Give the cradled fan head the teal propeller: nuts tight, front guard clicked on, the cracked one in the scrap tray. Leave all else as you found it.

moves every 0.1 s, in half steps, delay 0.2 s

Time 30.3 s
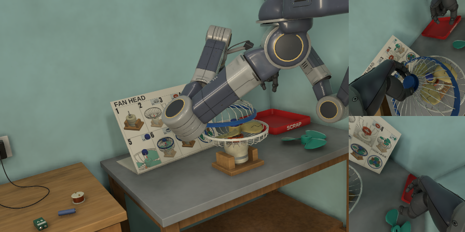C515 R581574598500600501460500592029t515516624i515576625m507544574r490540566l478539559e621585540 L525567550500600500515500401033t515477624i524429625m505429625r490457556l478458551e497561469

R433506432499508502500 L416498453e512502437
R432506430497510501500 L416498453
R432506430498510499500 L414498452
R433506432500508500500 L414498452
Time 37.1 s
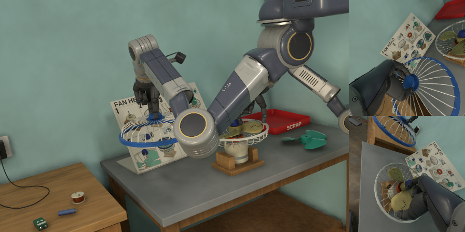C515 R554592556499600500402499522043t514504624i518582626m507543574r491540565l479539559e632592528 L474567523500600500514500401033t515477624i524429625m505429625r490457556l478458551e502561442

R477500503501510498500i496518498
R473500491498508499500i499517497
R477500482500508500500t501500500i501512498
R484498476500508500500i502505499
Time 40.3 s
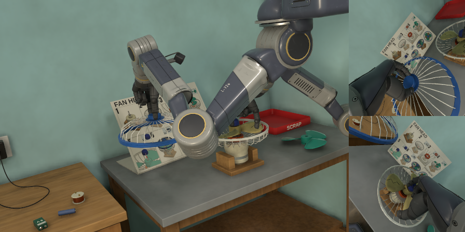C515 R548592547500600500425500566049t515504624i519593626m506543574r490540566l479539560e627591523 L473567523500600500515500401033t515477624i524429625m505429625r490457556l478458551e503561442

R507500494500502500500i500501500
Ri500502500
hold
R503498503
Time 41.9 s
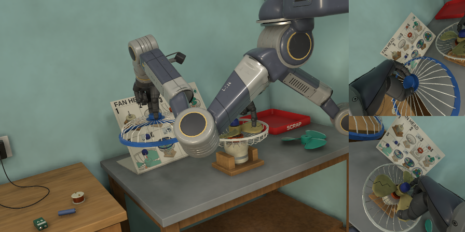C515 R546592554500600500435500576052t515504624i514598624m506543574r490540566l479539560e623590524 L473568524500600500515500401033t515477624i524429625m505429625r490457556l478458551e502561442

R497498477500508500500i501493501
R502498479500508500500i500492501
R509500480500508500500i499490502
R517500481500508500500i499489502
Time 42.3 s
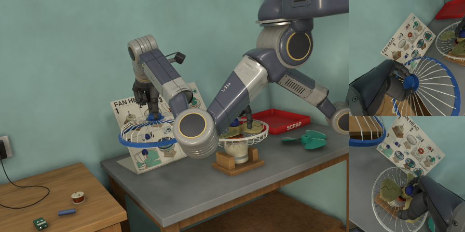C515 R543592549500600500439500580052t515504624i517599624m506543574r490540566l479539560e621589523 L474567523500600500515500401033t516478624i523429625m507429625r490457556l478458551e502561442

R523500488500508500500i499487502
R527500498500510500500i498488501
R527500509500512500500i497493500
R524500515500512500500i496498499
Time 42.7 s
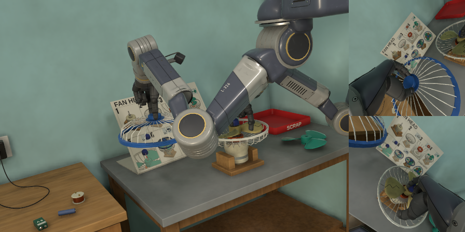C515 R545592545500600500444500583046t515504624i519587626m506543574r490540566l479539560e622590522 L474567523500600500515500401034t516478624i523429625m508429625r490457556l478458551e503561442

R515502520500510500500i497503499
R508502523499510497500i497506500
R501504522499510497500i498509500
R492504523500510500500i498512500
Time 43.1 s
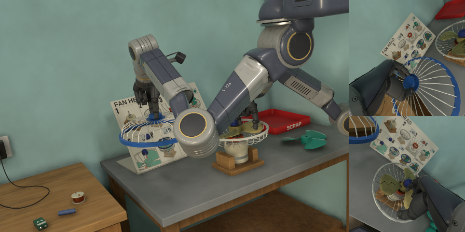C515 R549591548499600501450499586042t515504624i515579625m506543574r490540566l479539560e623590522 L474567523500600500514500401034t516478624i523429625m508429625r490457556l478458551e502561442

R483504519500508500500i500514499 Li498522493m499519492
R474502511498508499500i501516499
R468500499497506501500i502516498
R467500490500504500500i503508499
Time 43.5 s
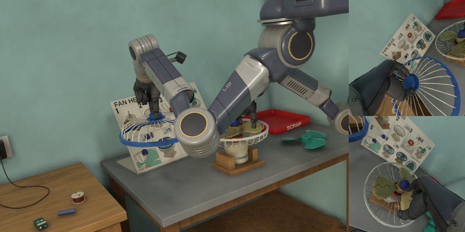C515 R548592552500600501457499590044t515505625i512585626m506543574r490540566l479539560e620588523 L474567523500600500514500401033t516478624i524430625m508429625r490457556l478458551e503561442

R475498483500504500500i504500500
R485496478500506500500i503496501
R496496479501508503500i502494501
R501500478500508500500i501492502
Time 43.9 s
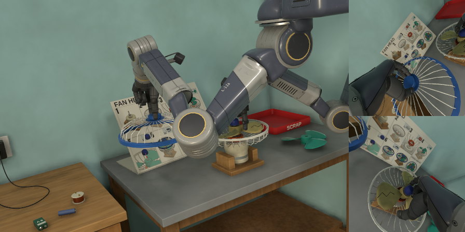C515 R541592550501600500462500592052t515504624i515599623m506543574r490540566l479539560e615586522 L473567523500600500515500401033t516478624i524430625m508429625r490457556l478458551e502561442

R507500479500508500500i499490502
R515500480500508500500i499488502
R523500488500510500500i499487502
R528500495500510500500i497489501
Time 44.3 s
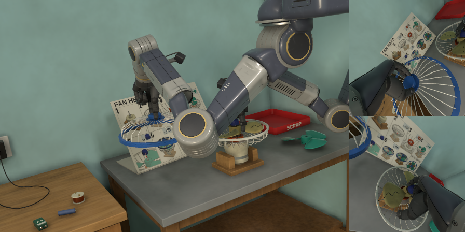C515 R540592546500600501467499594050t515504624i519596625m506543574r490540566l479539560e614585520 L473567523500600500515500401033t516478624i524430625m508429625r490457556l478458551e503561442

R529502504498510499500i496492500
R523502512498512499500i497499499
R516502518500512500500i496503499
R510502522501510498500i496507499
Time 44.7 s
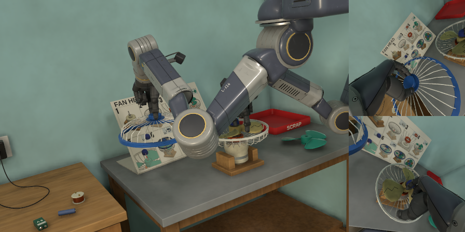C515 R544592544499600500471499596043t515504624i517582626m506543574r490540566l479539560e616586520 L474567523500600500515500401033t516478624i524430625m508429625r490457556l478458551e502561442

R504502526499510497500i497510500
R495502526498510499500i499513500
R486504522497510501500i500515499
R477504523500508500500i500518499
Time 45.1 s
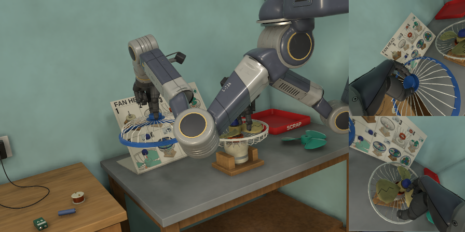C515 R546591548500600501480499598041t515504625i513578626m506543574r490540566l479539560e615586520 L474567523500600500515500401033t516478624i524430625m508429625r490457556l478458551e502561442

R471504527i501520498
R472502529i503514498
R488500519
Ri501495501
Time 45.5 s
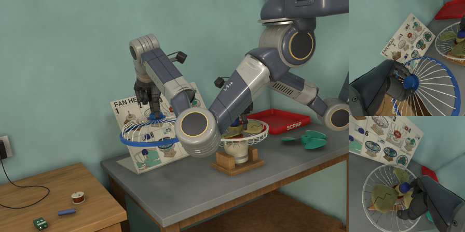C515 R542592553500600501485499599050t515505625i513596624m506543574r490540566l479539560e611583522 L474567524500600500514500401033t516478624i524430625m508429625r490457556l478458551e502561442

R510496498499500502500i500491502
hold
R501500498i500496501
R497500488
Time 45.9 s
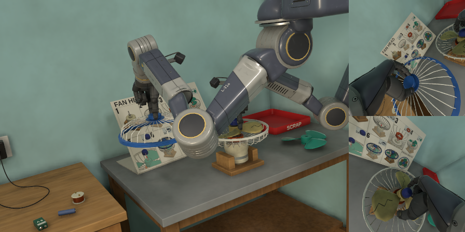C515 R541592554500600500484500599048t515504624i515592625m506543574r490540566l479539560e611583522 L474567523500600500515500401033t516478624i524430625m508429625r490457556l478458551e502561442

R494498473i500499500
R489498474500502500500
R486498477500506500500i501494500
R488496477500508500500i501490501
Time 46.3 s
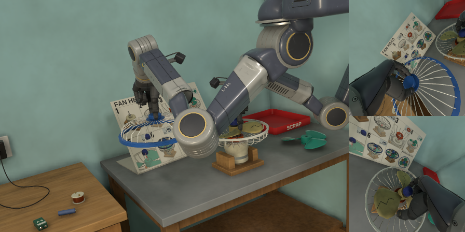C515 R540592551500600500485500599051t515504624i514596625m506543574r490540566l479539560e610583521 L474567524500600500514500401033t516478624i524430625m508429625r490457556l478458551e502561442

R491498475500506500500i500487501
R490498472i499486501 Lt505462485m498520492
R489498476500502500500i499486501
R489498504
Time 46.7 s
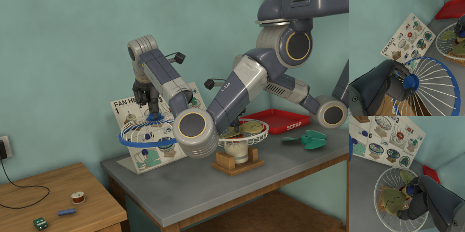C515 R536592547500600500489500599049t515504624i516593625m506543574r490540566l479539560e607580519 L473567523500600500515500401033t516478624i524430625m508429625r490457556l478458551e503561442

R494498534i500503500
R511500546i500506500
R526498541
R528496532i500503500
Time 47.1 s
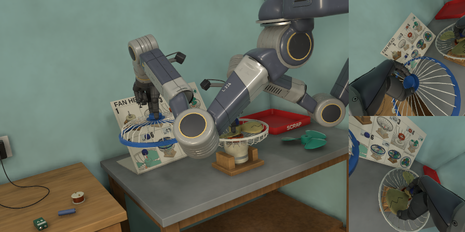C515 R535592550501600500490500600045t515504624i515585625m506543574r490540566l479539560e606579521 L474567523500600500515500401033t517478624i524429625m506429625r490457556l478458551e503561442

R520494524
R514494519
R513496516
R509498510
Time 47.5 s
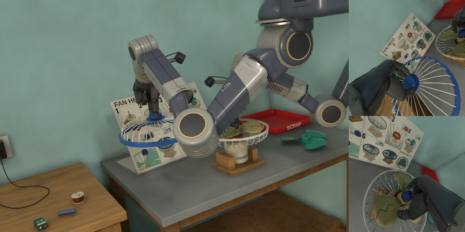C515 R539591557500600500490500600047t515504624i515589625m506543574r490540566l479539560e608581523 L474567523500600500514500401033t517478624i524429625m506429625r490457556l478458551e503561442

hold
R503498499
hold
Rt500504500i500496500
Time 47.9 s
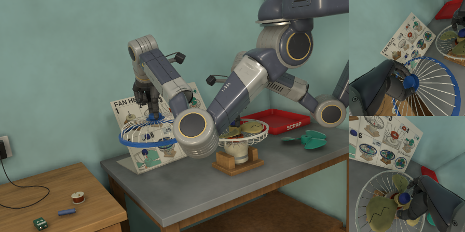C515 R540591559500600500490500600047t515504624i515589625m506543574r490540566l479539560e609581524 L474567523500600500515500401033t517478624i524429625m506429625r490457556l478458551e503561442

Ri500495500
Rt500504500i500495500
Rt500504500i500495500 Lt503462485i497521494
Ri500495500
Rt500504500i500495500
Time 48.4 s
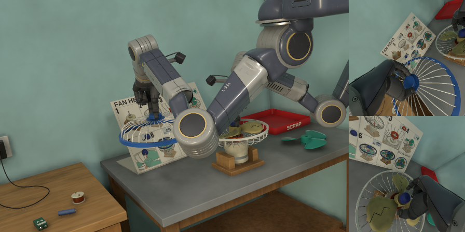C515 R540591559500600500490500600039t516509624i515583625m506543574r490540566l479539560e609581524 L474567523500600500515500401033t517478624i524429626m506429625r490457556l478458551e503561442

Rt500504500i500495500
Ri500495500
Rt500504500i500495500
Rt500504500i500495500
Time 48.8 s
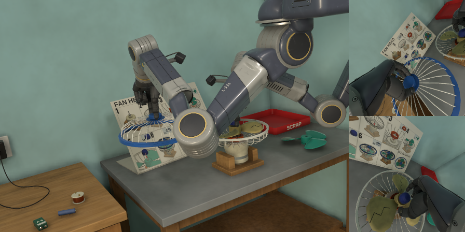C515 R540591559500600500490500600032t515513624i515577625m506543574r490540566l479539560e609581524 L474567523500600500515500401033t517478624i524429626m506429625r490457556l478458551e503561442

Rt500504500i500495500
Rt500504500i500495500
Rt500504500i500495500
Rt499505500i499495500 Lt502462485
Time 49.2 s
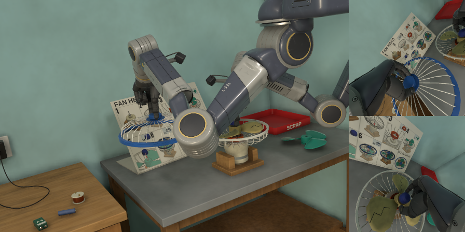C515 R540591559500600500490500600024t516518624i515571625m506543574r490540566l479539560e609581524 L474567523500600500515500401033t517478624i524429626m506429625r490457556l478458551e503561442

Rt499505500i499495500
R503498499t500505500i500500499
Rt500505500i500501500
Rt500505500
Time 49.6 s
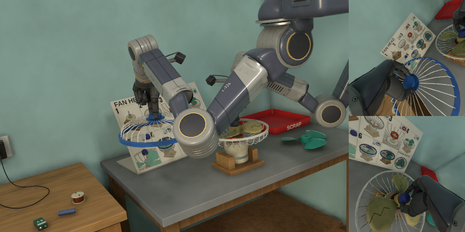C515 R540591559500600500490500600018t515523625i515568626m506543574r490540566l479539560e609581524 L474567523500600500515500401033t516478624i524429626m506429625r490457556l478458551e503561442

R503498499502494501500t500501500i500499500
R503498499500458500500t500507498i501492498m500500499r500501499l500500499
R502500501500420500500t501513496i502486496m500500497r500500497l501500497
R504498500499404502500t501517495i502483495
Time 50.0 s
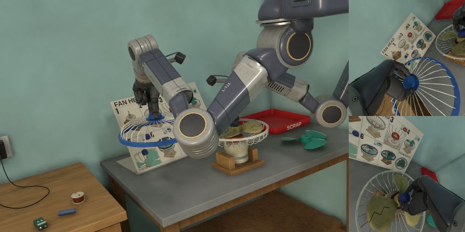C515 R540591559501600500484500599015t515526625i515569626m506543574r490540566l479539560e609582524 L474567523500600500515500401033t516478624i524429626m506429625r490457556l478458551e503561442

R504496500499402502500m500500497r500500497l501501497
R503498499500400500500i503484496m500500497r500500497l501501497
R503498499500400500500m500500497r500500497
R503496499499402502500m500500497r500500497l500500498
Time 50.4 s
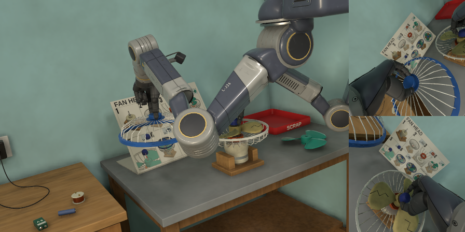C515 R540591559501600500423501563013t516527624i515567625m507544571r490540563l479539556e619587528 L474567523500600500514500401033t516478624i524429626m506429625r490457556l478458551e503561442

R503496499499402502500
R503498499500400500500m500500497r500501497l500500498e475476539
R503496499500400500500
R503496499500400500500m500500497r500501498l500501498
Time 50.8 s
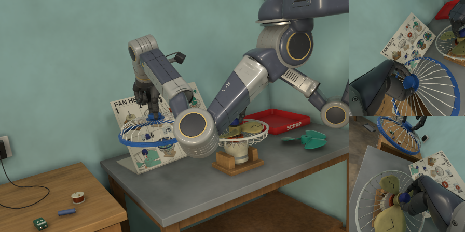C515 R540591559501600501400501493013t515527624i516567625m507544567r490540559l479540554e621587535 L474567523500600500515500401033t516478624i524429626m506429625r490457556l478458551e503561442

R503498499500400500500
R503498499498400499500
R503498499498408499500t502516495m500501498r500501499l500501499
R503496499499444502500
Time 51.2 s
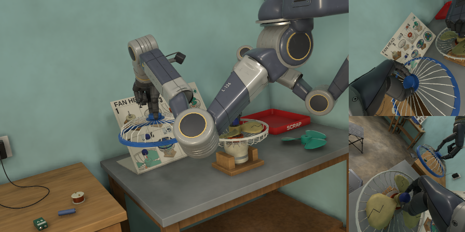C515 R540591559501600501440501420013t515527624i516567625m507544564r490541557l478541551e610574548 L474567523500600500515500401033t516478624i524429626m506429625r490457556l478458551e503561442

R503494499499482502500
Rr500502499
R503498497500500500500
hold
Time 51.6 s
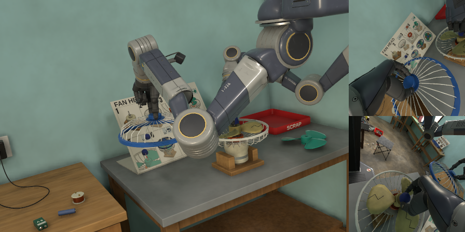C515 R540590559500600500462500408013t515528624i516567625m507545562r490542556l478541551e607569551 L474567523500600500515500401033t516478624i524429626m506429625r490457556l478458551e503561442

hold
hold
R504496500
R504494500
R503494499
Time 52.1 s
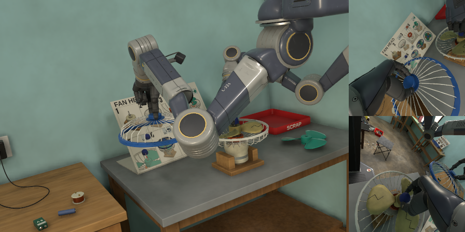C515 R540590559500600500462500408013t515528624i516567625m507545562r490543556l478541551e607569551 L474567523500600500515500401033t516478624i524429626m506429625r490457556l478458551e503561442

Rt503516496
hold
hold
R504480500
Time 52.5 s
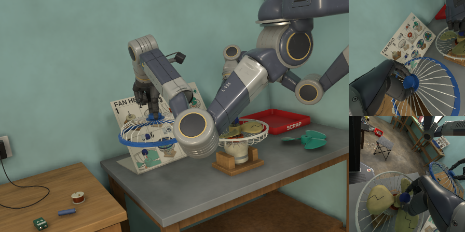C515 R540589559500600500462500408013t516528624i516567625m507545562r490543556l478541551e607569551 L474567523500600500515500401033t516478624i524429626m506429625r490457556l478458551e503561442

R509462504500502500500
R524466510500514500500
R540482519500528500500
R551494524500534500500e547532512
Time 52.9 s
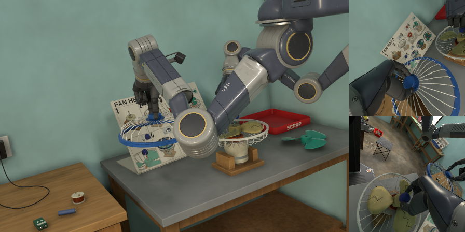C515 R542584560500600500458500409013t516528624i516567625m507545562r490543556l478541551e607569552 L474567523500600500515500401033t516478624i524429626m506429625r490457556l478458551e503561442

R556500526500534500500e560532522
R556502526500536500500e561530520
R554500527500536500500e561526515
R554500525500534500500e561522515
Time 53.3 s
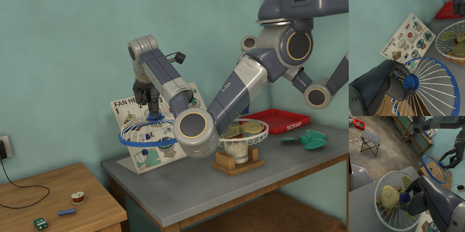C515 R553584566500600500435500424013t516528624i516567625m507545562r490543556l478541551e619576555 L474567523500600500514500401033t516478624i524429626m506429625r490457556l478458551e503561442

R554500525500534500500e561522511
R554502525500536500500e551522498
R553502525500536500500
R549506523500536500500
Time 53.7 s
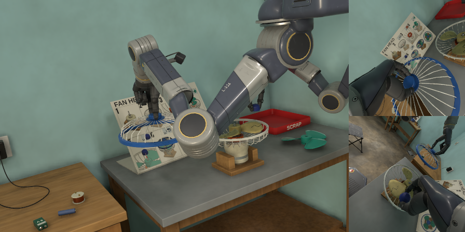C515 R565584572500600500417500444013t516528624i516567625m507545562r490543556l478541551e632581556 L474567523500600500515500401033t516478624i524429626m506429625r490457556l478458551e503561442

R543512521500536500500
R538520518500534500500
R530528515500534500500
R524536510500536500500
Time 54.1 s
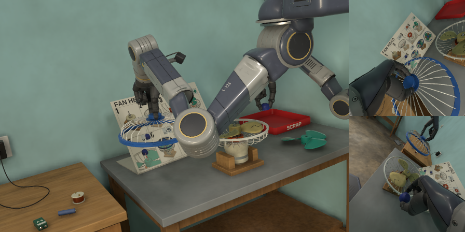C515 R574587577500600500405500469013t516528624i516567625m507545562r490543556l478541551e639587550 L474567523500600500515500401033t516478624i524429626m506429625r490457556l478458551e503561442

R517542507500536500500
R511548505500536500500
R506554501501536498500
R503556499501534498500
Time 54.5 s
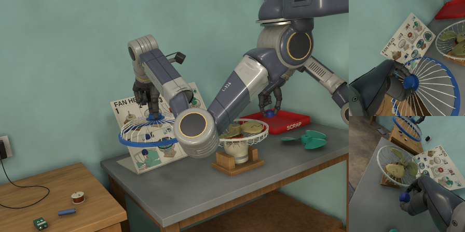C515 R577596579500600500400500497013t516528624i516567625m507545562r490543556l478541551e645592540 L474567523500600500515500401033t516478624i524429626m506429625r490457556l478458551e503561442

R503556499502534501500
R503558499502536501500
R503558499502536501500
R503558499500536500500
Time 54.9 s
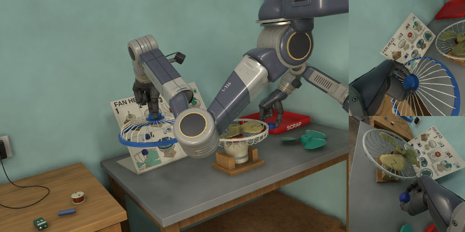C515 R577609579500600500403500524013t516528624i516567625m507545562r490543556l478541551e650595527 L474567523500600500515500401033t516478624i524429626m506429625r490457556l478458551e503561442

R503556499500534500500
R501552498502530501500
R503546499502524501500
R503538499
